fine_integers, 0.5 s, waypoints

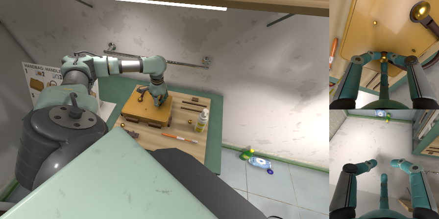R 479 -298 425, 60 13 -79, -4 99 13, 38, tips 0 -27 147, 23 13 146, -23 13 146. L 430 415 91, 0 0 -100, -1 100 0, 18, tips 0 16 147, 15 -8 146, -16 -9 147. Base. Head 42 53. Camera 80 51 694, 44 40 -80, 67 -74 0
47854,-29830,42460,-1,24879,1837,3751,0,-2732,14654,2279,1307,14644,-2316,1325,14639,43009,41543,9126,129,-31371,-22,1758,0,1559,14654,1488,-814,14611,-1556,-869,14651,0,0,0,7358,9242

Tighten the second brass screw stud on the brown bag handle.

47834,-29865,42462,5,24885,1846,3780,0,-2759,14681,2308,1318,14654,-2254,1396,14669,43034,41483,9148,-10475,-29562,-33,223,0,357,14053,38,85,13811,249,-168,13647,-6,-2,3,7337,9243
